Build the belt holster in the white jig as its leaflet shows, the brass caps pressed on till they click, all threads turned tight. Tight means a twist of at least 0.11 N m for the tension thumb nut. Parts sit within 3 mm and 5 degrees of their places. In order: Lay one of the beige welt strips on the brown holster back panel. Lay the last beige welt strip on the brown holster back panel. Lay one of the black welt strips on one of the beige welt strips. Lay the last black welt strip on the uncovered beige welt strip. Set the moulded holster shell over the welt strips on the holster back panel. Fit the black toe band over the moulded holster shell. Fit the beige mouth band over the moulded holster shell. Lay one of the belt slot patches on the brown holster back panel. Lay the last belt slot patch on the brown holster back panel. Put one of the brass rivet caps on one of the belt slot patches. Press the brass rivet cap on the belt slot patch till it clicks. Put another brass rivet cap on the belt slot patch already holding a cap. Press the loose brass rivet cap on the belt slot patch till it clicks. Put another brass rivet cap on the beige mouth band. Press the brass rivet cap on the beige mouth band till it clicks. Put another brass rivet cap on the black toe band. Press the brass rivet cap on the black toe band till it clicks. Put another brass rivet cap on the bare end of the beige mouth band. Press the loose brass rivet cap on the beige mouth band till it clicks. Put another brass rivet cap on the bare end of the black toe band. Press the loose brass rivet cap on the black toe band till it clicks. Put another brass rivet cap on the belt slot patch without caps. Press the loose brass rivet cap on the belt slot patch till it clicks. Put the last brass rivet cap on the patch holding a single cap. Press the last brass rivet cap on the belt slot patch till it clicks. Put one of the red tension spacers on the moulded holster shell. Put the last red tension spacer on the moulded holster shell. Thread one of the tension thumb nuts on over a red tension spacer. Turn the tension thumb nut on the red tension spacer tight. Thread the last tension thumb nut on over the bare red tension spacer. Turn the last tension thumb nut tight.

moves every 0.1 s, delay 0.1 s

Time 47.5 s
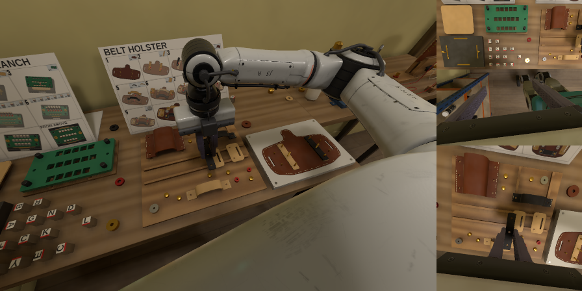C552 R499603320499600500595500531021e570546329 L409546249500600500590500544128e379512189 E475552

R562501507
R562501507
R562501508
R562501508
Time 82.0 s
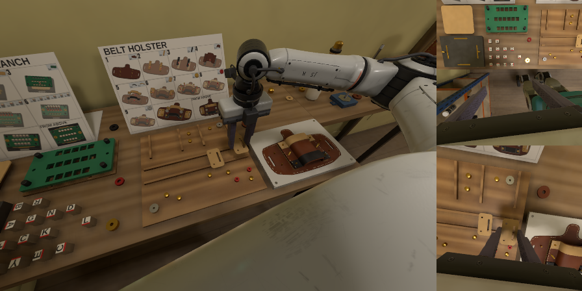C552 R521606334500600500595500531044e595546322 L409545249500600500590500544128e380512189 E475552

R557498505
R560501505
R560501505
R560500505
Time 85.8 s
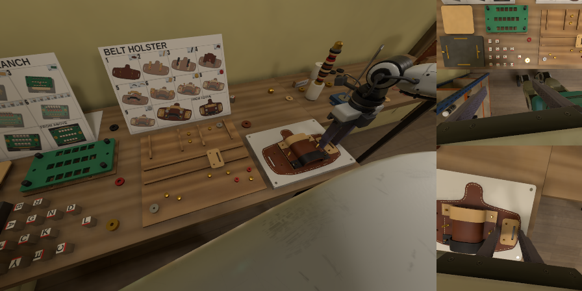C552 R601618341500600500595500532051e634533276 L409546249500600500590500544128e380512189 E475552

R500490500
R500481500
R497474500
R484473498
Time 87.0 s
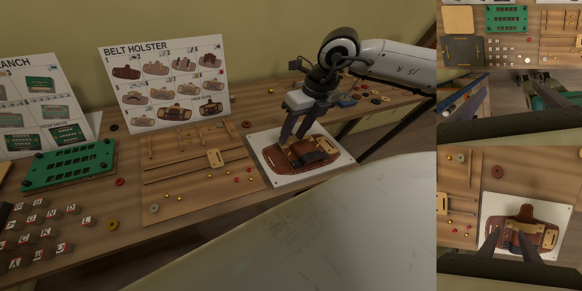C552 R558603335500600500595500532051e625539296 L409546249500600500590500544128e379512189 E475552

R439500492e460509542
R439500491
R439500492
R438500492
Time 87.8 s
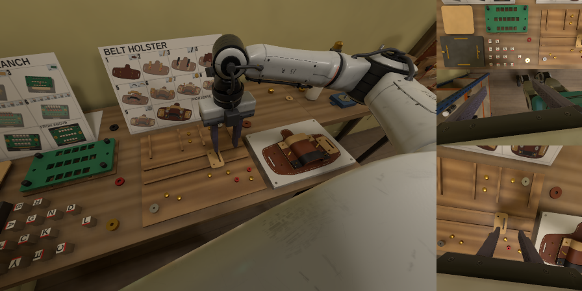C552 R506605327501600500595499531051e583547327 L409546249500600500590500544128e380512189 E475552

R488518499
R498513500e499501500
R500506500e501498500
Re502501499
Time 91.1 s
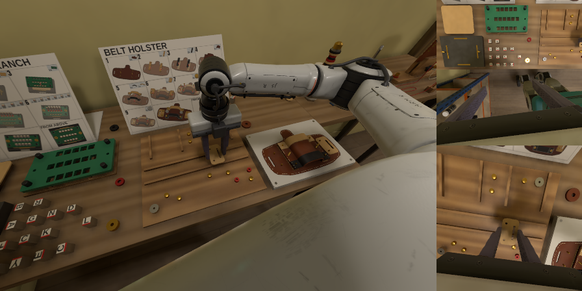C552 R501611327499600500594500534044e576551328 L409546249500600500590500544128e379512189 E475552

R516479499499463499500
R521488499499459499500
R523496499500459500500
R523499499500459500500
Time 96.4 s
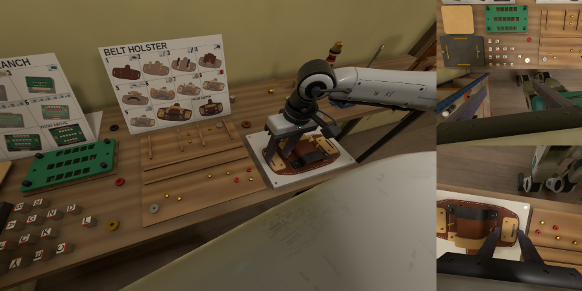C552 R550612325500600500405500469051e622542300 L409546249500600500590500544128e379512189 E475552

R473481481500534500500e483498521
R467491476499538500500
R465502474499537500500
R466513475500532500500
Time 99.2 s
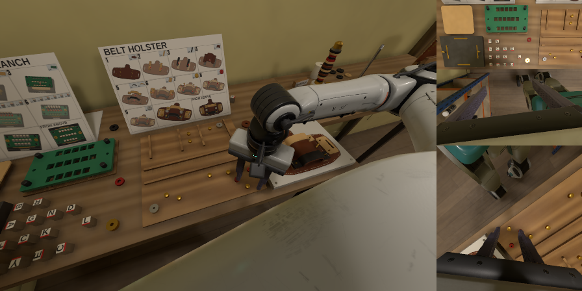C552 R526613302500600500411500545051e599548319 L409546249500600500590500544128e380512189 E475552

R500502500500500500472
R500505500
R500510500
R500513500
R500513500
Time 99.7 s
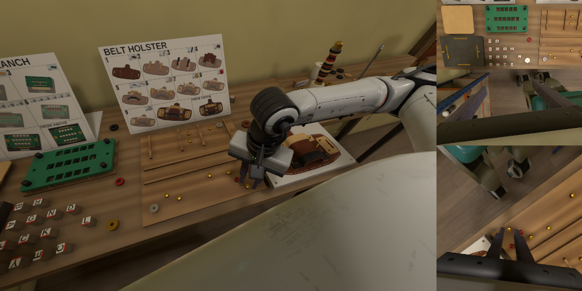C552 R526615302500600500411500545023e599550319 L409546249500600500590500544128e380512189 E475552

R501512500
R500508500
R500504500
R500501500
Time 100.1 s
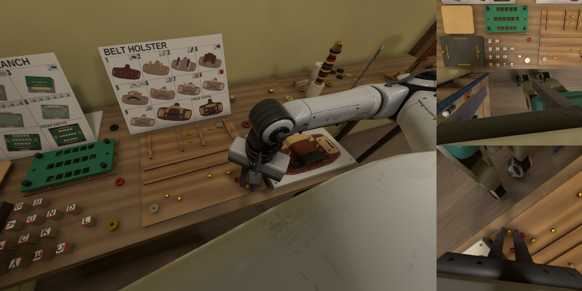C552 R526620302500600500411500545023e600552318 L409546249500600500590500544128e379512189 E475552

hold
hold
R500500500500500500477
hold
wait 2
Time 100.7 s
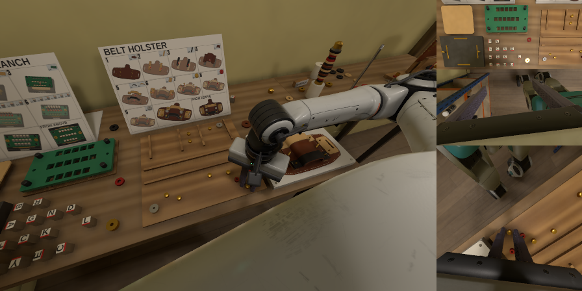C552 R526620302500600500411500545023e600552318 L409546249500600500590500544128e380512189 E475552

hold
hold
R500498500
R500494500
R500487500
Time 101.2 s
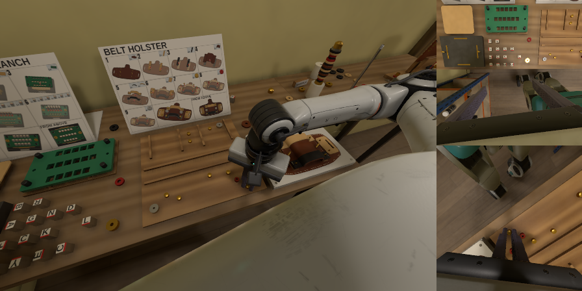C552 R526620302500600500411500545013e600552318 L409546249500600500590500544128e380512189 E475552

R500479500
R503471503500504500500
R507465508500511500500
R517471519500520499500
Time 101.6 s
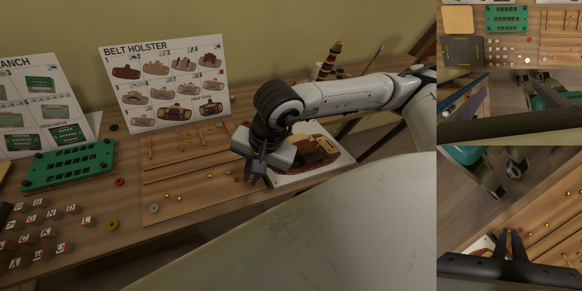C552 R526611303499600500412499547013e600548319 L409546249500600500590500544128e380512189 E475552

R529486533500529499500
R537496542500534500500
R540500545500535500500
R537505541500530500500
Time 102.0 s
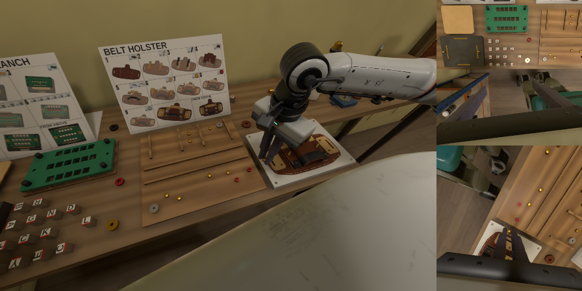C552 R540603318500600500443500582013e612543310 L409546249500600500590500544128e379512189 E475552

R530513534501522499500
R521519523501513499500
R510520511
R502515503
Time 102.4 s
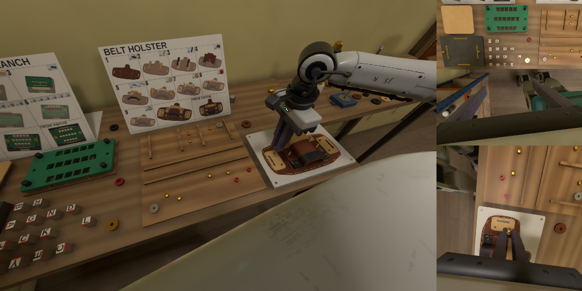C552 R551608331500600499468501595013e620542302 L409546249500600500590500544128e379512189 E475552

R500508500
hold
R500501500
hold
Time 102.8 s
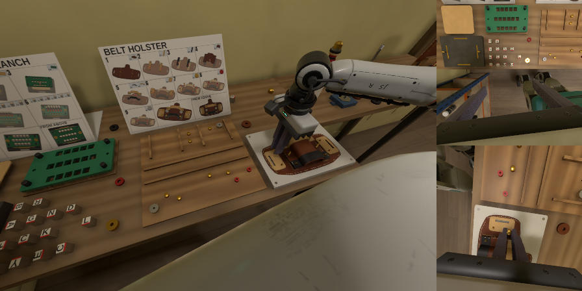C552 R551612332500600500469500595013e620542302 L409546249500600500590500544128e380512189 E475552

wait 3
R500501500
R500504500
R500507500
R500508500
R500506500
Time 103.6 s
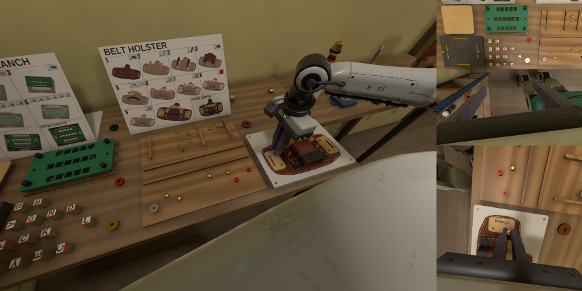C552 R551614331500600500469500595013e620543302 L409546249500600500590500544128e380512189 E475552

R500503500
hold
hold
R500500500500500500510
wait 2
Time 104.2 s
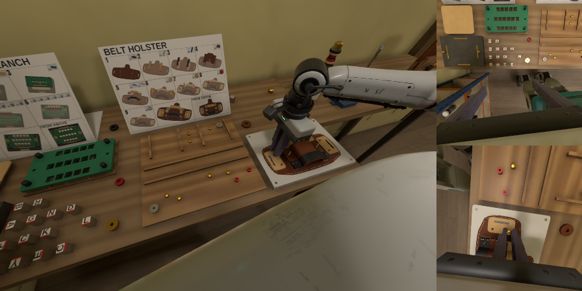C552 R552616331500600500469500595013e620543302 L409546249500600500590500544128e380512189 E475552

hold
hold
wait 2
R500498500
R499496501
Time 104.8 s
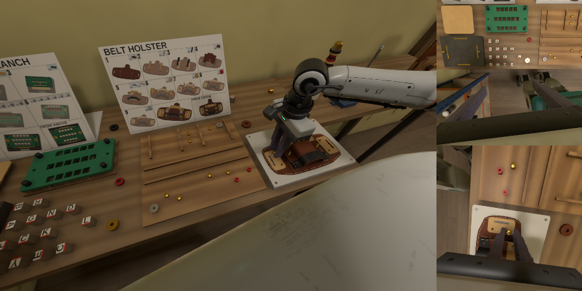C552 R551616331500600500469500595023e620543302 L409546249500600500590500544128e380512189 E475552

R498495504
R497495508
R497498509e497497505
R498502508
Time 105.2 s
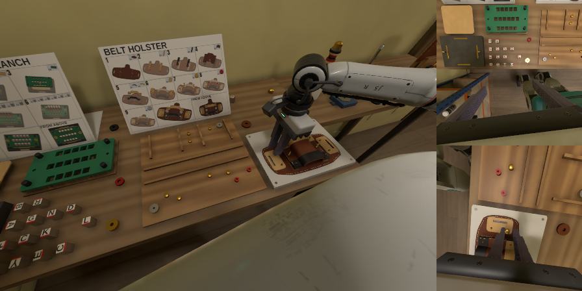C552 R551614333500600500469500595023e619543303 L409546249500600500590500544128e380512189 E475552

R499503505
R499503501
R500502500
hold
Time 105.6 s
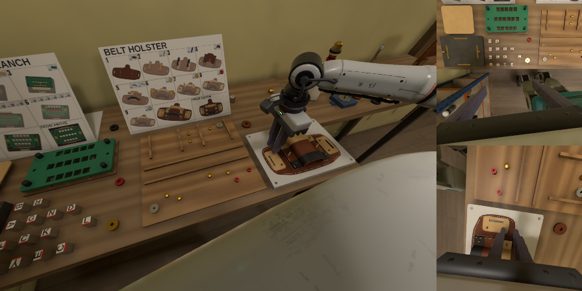C552 R550614336500600500469500595023e618543304 L409546249500600500590500544128e380512189 E475552

hold
R500504500
R500506500
R500509500
R500513500
R500514500
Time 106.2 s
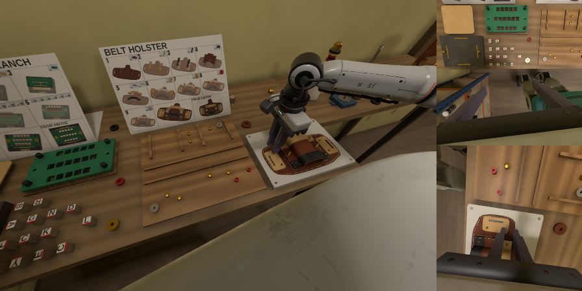C552 R550615336500600500469500595023e618543305 L409546249500600500590500544128e380512189 E475552

R500514500
hold
hold
R500510500
R500504500
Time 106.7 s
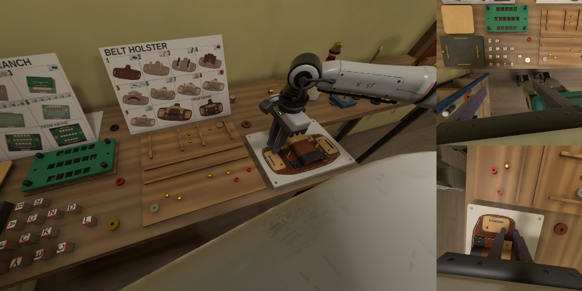C552 R550615336501600499469501595023e618543305 L409546249500600500590500544128e380512189 E475552

R499493500
R497480499501501501500
R488471493501503501500
R475472487501504500500
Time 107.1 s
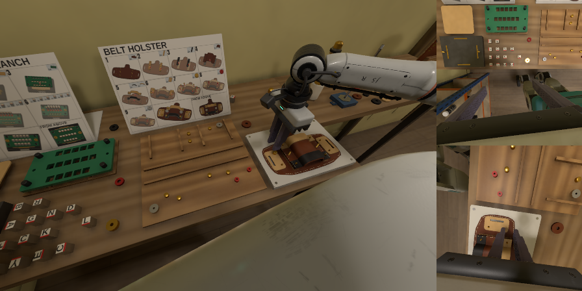C552 R549609335500600500470500595023e618542305 L409546249500600500590500544128e379512189 E475552

R460484480500506500500
R450495474500508500500
R446500471500508500500e456506533
R447502472500508500500e451504531
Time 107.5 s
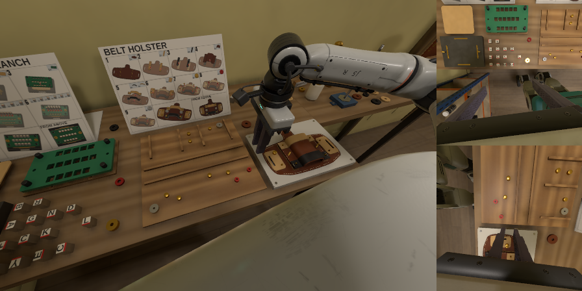C552 R531603325500600500479500598023e608543314 L409546249500600500590500544128e380512189 E475552

R453509475500507500500
R462517480500505501500
R478520488
R492519495
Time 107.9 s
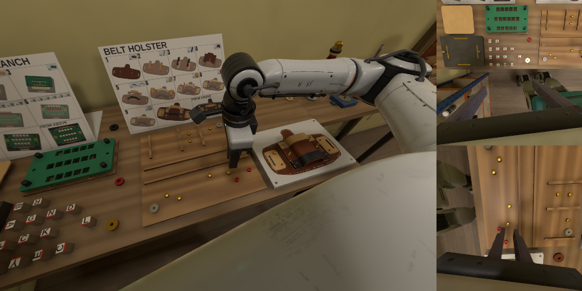C552 R512608315500600501488499599023e587546325 L409545249500600500590500544128e380511189 E475552

R499513499
R500507500
hold
hold
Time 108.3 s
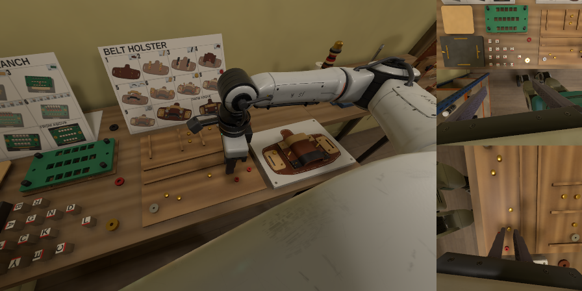C552 R511613314500600500488500599023e586549325 L409545249500600500590500544128e380511189 E475552

hold
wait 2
R500502500
R501505500
R501510500
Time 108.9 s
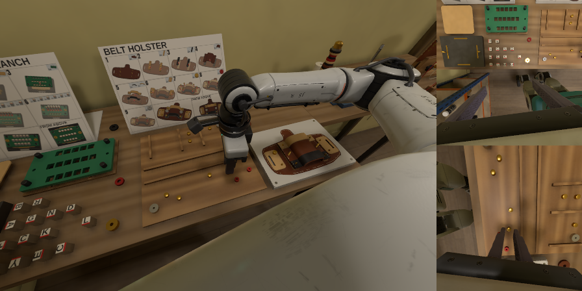C552 R511613314500600500488500599023e586550325 L409545249500600500590500544128e380512189 E475552

R500513500
R500514500
R500512500
R500508500
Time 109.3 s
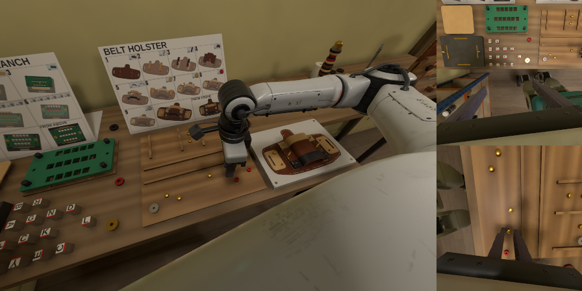C552 R511618314500600500488500599023e586552325 L409545249500600500590500544128e380512189 E475552

hold
R500501500
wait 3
R500500500500500500477
hold
hold
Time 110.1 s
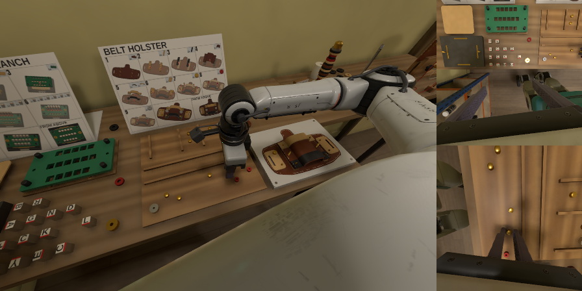C552 R511620314500600500488500599023e586553324 L409545249500600500590500544128e380512189 E475552

hold
hold
hold
R500497500
R500493500
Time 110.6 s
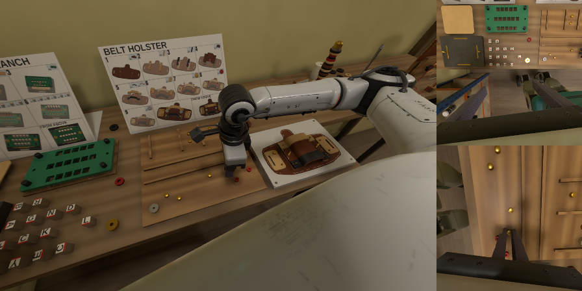C552 R512620314500600500488500599013e586553324 L409545249500600500590500544128e380512189 E475552

R500486500
R500477500
R506470501499499499500
R516466502499497499500
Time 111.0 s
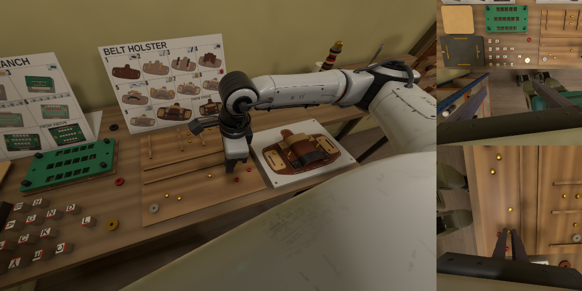C552 R512612314499600500488500599013e586550325 L409545249500600500590500544128e380512189 E475552

R532472504500495500500
R550487506500493500500
R560498507500492499500
R562501507500492499500
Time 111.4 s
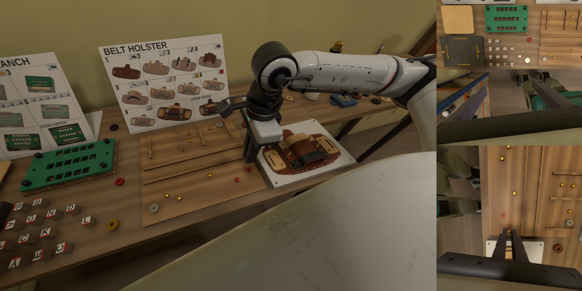C552 R529603317499600500479500598013e600544319 L409545249500600500590500544128e380512189 E475552

R558504507500493499500
R552511506500494499500
R538517504500496499500
R519519502
